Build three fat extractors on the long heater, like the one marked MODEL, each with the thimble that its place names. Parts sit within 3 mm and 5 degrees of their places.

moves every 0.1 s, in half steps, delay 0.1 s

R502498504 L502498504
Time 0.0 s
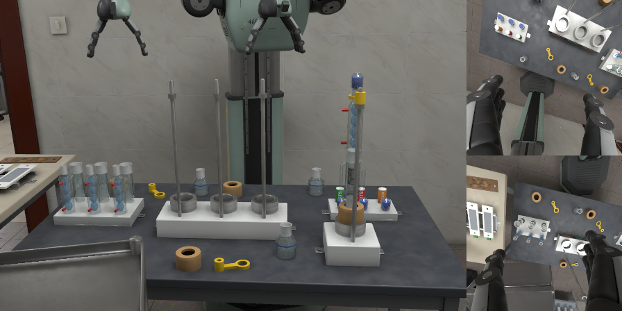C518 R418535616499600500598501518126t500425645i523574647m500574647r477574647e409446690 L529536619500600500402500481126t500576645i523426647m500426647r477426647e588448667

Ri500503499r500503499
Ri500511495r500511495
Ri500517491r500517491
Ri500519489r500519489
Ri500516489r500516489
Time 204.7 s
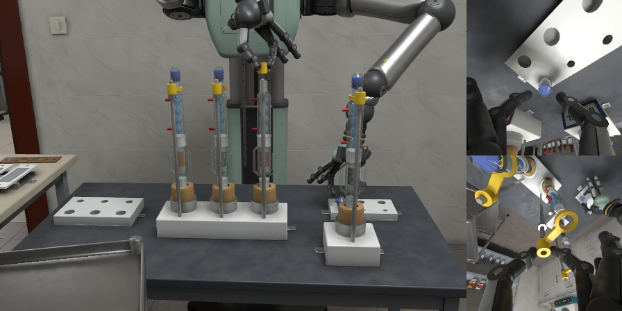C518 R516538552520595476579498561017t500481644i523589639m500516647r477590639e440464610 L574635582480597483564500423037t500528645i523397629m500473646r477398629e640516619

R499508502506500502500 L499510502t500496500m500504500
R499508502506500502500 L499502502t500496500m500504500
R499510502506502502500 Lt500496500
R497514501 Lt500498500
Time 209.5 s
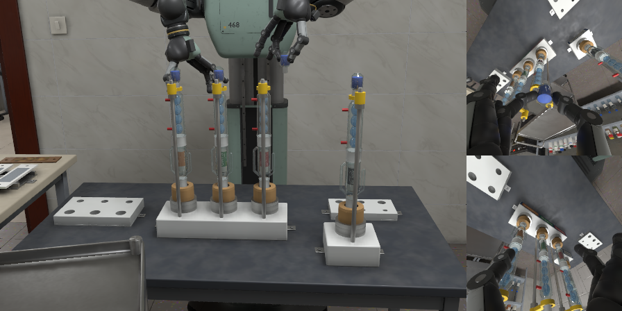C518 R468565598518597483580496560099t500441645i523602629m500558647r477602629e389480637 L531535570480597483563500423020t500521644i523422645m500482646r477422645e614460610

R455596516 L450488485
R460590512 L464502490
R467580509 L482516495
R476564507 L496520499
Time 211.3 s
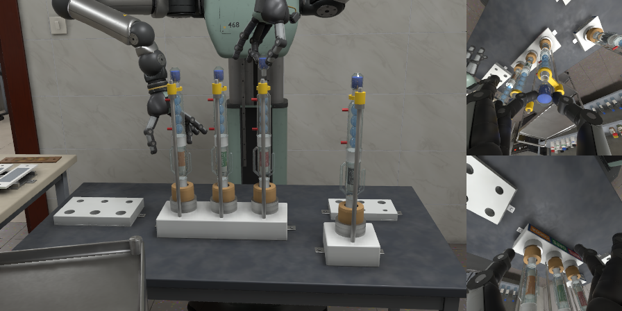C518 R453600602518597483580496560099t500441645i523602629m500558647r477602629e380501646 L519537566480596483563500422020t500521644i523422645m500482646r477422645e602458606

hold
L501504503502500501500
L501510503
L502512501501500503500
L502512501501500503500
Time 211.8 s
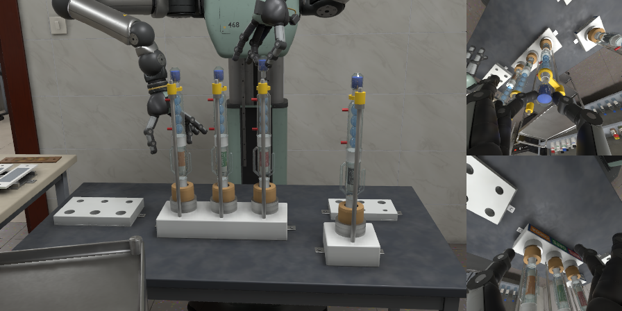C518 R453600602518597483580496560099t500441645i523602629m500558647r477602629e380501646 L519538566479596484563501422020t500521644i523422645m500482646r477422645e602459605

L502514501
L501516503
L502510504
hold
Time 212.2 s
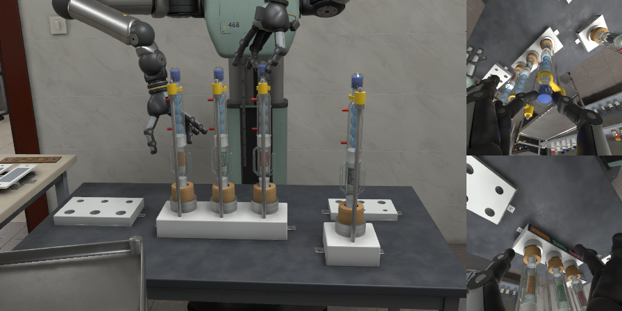C518 R453600602518597483580496560099t500441645i523602629m500558647r477602629e380501646 L519542566478596484563502422020t500521644i523422645m500482646r477422645e603461604

hold
hold
L502504501
L502508501t500493498m500510496
L503508502t500498499m500504499
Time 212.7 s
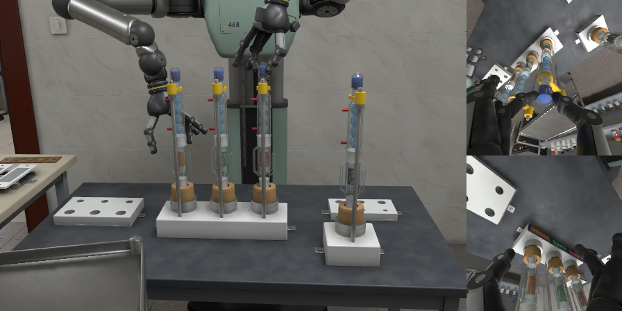C518 R453600602518597483580496560099t500441645i523602629m500558647r477602629e380501646 L519542566478596484563502422020t500521644i523422645m500482646r477422645e603462604

L502506504t500501500m500499500
L502504504
Lt500501500
Lt500501500m500499500
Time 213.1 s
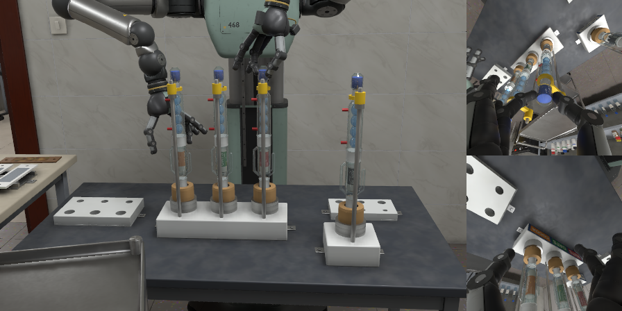C518 R453600602518597483580496560099t500441645i523602629m500558647r477602629e380501646 L519544566478596484563502422024t500522645i523422645m500480647r477422645e603462604

L502498501t500503500m500497500
L502488501t500508500i500492496m500492500r500492496
L503476502t500507500i500486492m500493500r500486493
L502458504t500504500i500482488r500486492e498478513
Re503492495 L504446508500498500500t500501500i500487491m500499500r500487491e498472518
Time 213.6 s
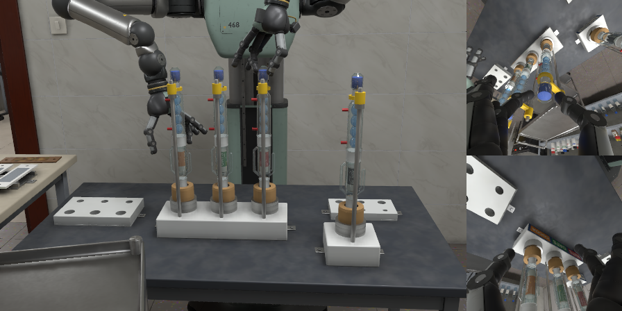C518 R453600602518597483580496560099t500441645i523602629m500558647r477602629e380501646 L519542566478596484563501422035t500528645i523415642m500474647r477415641e603461604

L511448522501492498500t500503500i500489492m500496500r500489491e502474518
L523458537502484497500t500507500m500493500r500491493e511478520
L533472551505474496500t500510500i500496497m500490500e516476523
L539484560506468495500t500512500m500489500e515466532
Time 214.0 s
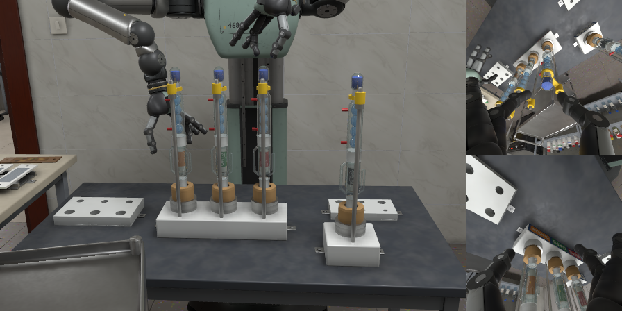C518 R453600602518597483580496560099t500441645i523602629m500558647r477602629e380500646 L521532570480597484568501427043t500531645i523399631m500470647r477400631e605456609

L543500565507466493500t500512500i500499499m500488500e517474528
L545514565507466493500t500512500m500488500e516480526
L544520557506468495500t500512500m500488500e516482523
L539522546508472496500t500513500m500489500e516492516
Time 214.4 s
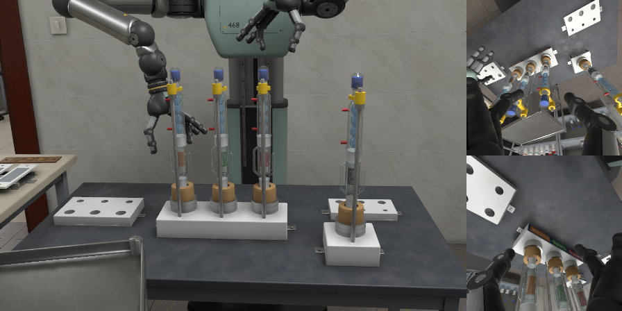C518 R453600602518597483580496560099t500441645i523602629m500558647r477602629e380500646 L530531583488598484584501446070t500544645i523398630m500456647r477398629e609450615

L533522540507478497500t500512500i500498498m500489500
L530520535504486498500t500509500
L521514526501494498500
L512510518
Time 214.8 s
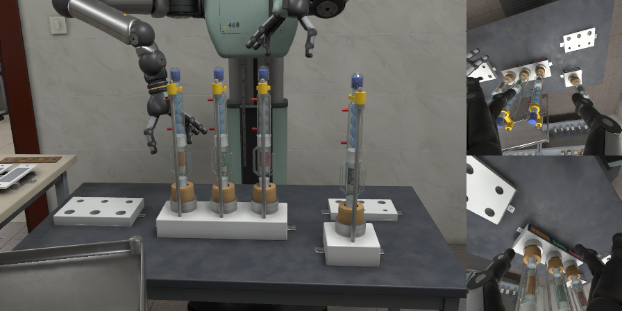C518 R453600602518597483580496560099t500441645i523602629m500558647r477602629e380500646 L537536592493599486592501461096t500557645i523399631m500443647r477398629e613450618

L506504509
hold
hold
hold
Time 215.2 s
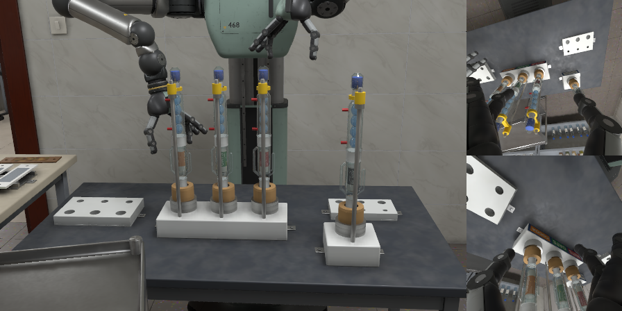C518 R453600602518597483580496560099t500441645i523602629m500558647r477602629e380500646 L538537594494599486592501461099t500559645i523399631m500442647r477398629e614450618

R501486498
R498470492
R497448483498496499500
R497432476497490498500
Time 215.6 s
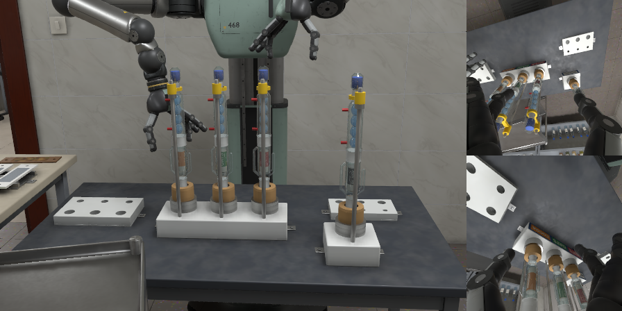C518 R453597601518597483580496560099t500441645i523602629m500558647r477602629e380499646 L538537594494599486592501461099t500559645i523399631m500442647r477398629e614450618

R494424474491480496500
R494428474489472495500
R495428475488468492500
R495426475488466489500
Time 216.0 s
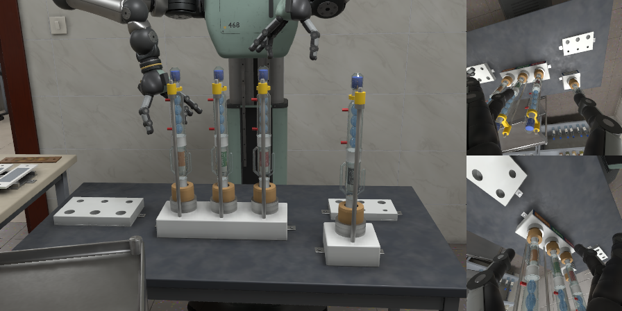C518 R452582595524595480571497571099t500441645i523602629m500558647r477602629e378494652 L538537594494599486592501461099t500559645i523399631m500442647r477398629e614450618

R498428474488466489500e492484526
R502428475490466490500e495482514
R509434480492470490500e499482504
R516440484492474490500
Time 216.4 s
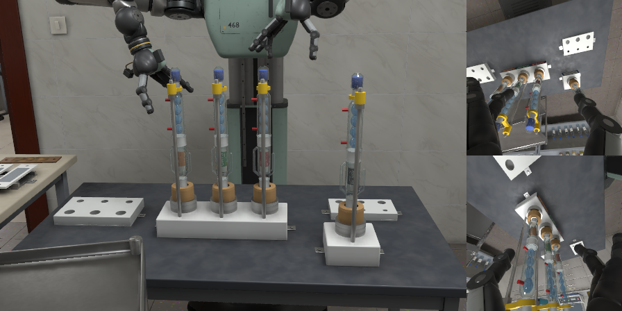C518 R451566589536591480550499587099t500441645i523602629m500558647r477602629e376491658 L538537594494599486592501461099t500559645i523399631m500442647r477398629e614450618

R521452490495482494500
R526460494498490496500
R524472497499496497500
R518484502
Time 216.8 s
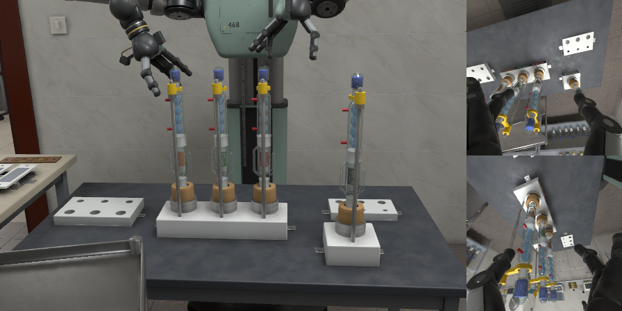C518 R455556586544588483537500593099t500441645i523602629m500558647r477602629e377488657 L538537594494599486592501461099t500559645i523399631m500442647r477398629e614450618

R509494504
R505498503
hold
hold
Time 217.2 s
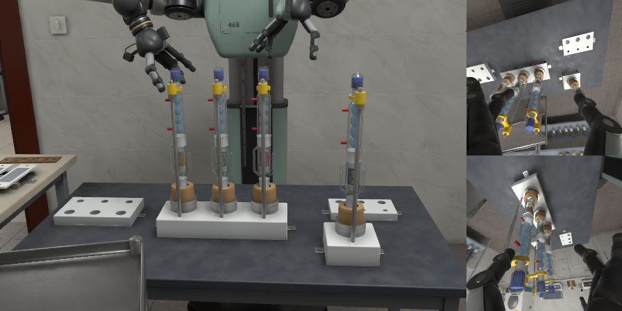C518 R458554586544588483537500593099t500441645i523602629m500558647r477602629e377487656 L538537594494599486592501461099t500559645i523399631m500442647r477398629e614450618

R508498503
R513498502
R513498502
R512498501
R509498501
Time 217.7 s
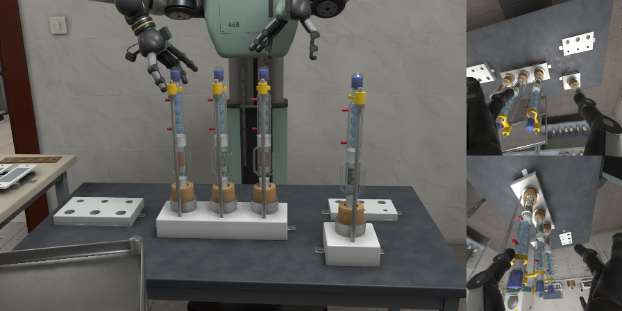C518 R459554586544588483537500593099t500441645i523602629m500558647r477602629e378487654 L538537594494599486592501461099t500559645i523399631m500442647r477398629e614450618

R508498503
hold
R503498502
hold
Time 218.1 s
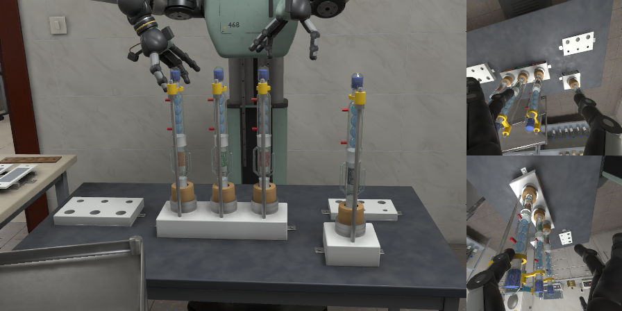C518 R461554586544588483537500593099t500441645i523602629m500558647r477602629e378487654 L538537594494599486592501461099t500559645i523399631m500442647r477398629e614450618

hold
R492498504
R481498506
R468496515
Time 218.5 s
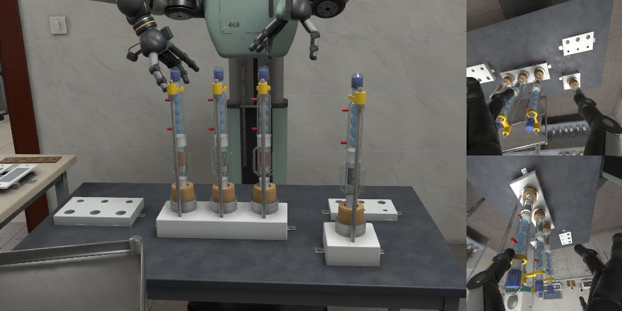C518 R459554586544588483537500593099t500441645i523602629m500558647r477602629e378487654 L538537594494599486592501461099t500559645i523399631m500442647r477398629e614450618

R459492525
R453490543
R454488561
R465486573 L502498504
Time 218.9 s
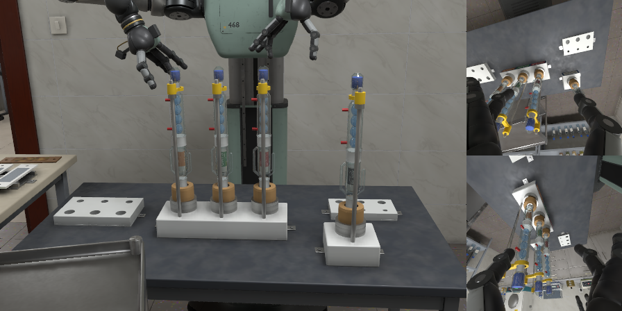C518 R450552593545588483537500593099t500441645i523602629m500558647r477602629e374490663 L538537594494599486592501461099t500559645i523399631m500442647r477398629e614450618

R480488576
R490492568
R497492551
R501496527
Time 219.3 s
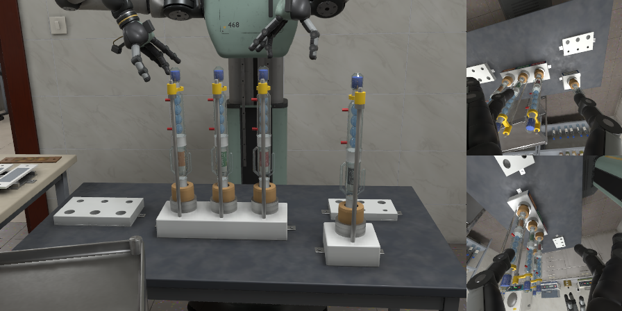C518 R445550608545588482537500593099t500441645i523602629m500558647r477602629e371496679 L538537594494599486592501461099t500559645i523399631m500442647r477398629e614450618

R502498508
hold
hold
hold
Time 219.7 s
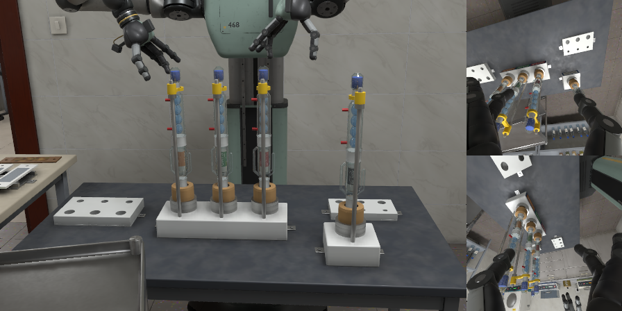C518 R445550610545588483537499593099t500441645i523602629m500558647r477602629e370497682 L538537594494599486592501461099t500559645i523399631m500442647r477398629e614450618

hold
hold
hold
hold
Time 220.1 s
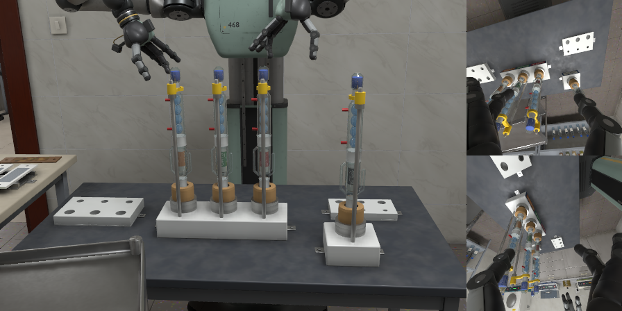C518 R445550610545588483537499593099t500441645i523602629m500558647r477602629e370497682 L538537594494599486592501461099t500559645i523399631m500442647r477398629e614450618

hold
hold
hold
hold
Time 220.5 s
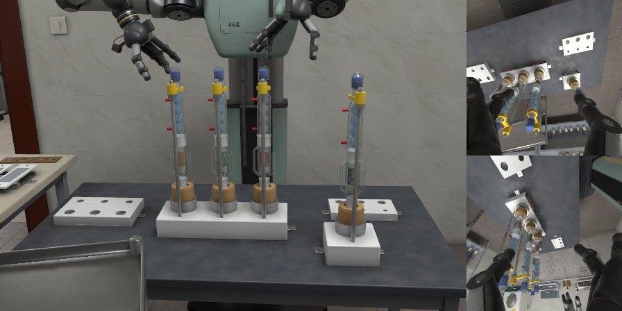C518 R445550610545588483537499593099t500441645i523602629m500558647r477602629e371497682 L538537594494599486592501461099t500559645i523399631m500442647r477398629e614450618

hold
hold
hold
hold
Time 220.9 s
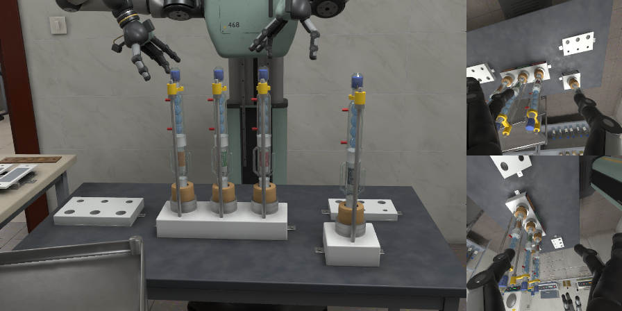C518 R445550610545588483537499593099t500441645i523602629m500558647r477602629e371497682 L538537594494599486592501461099t500559645i523399631m500442647r477398629e614450618

done
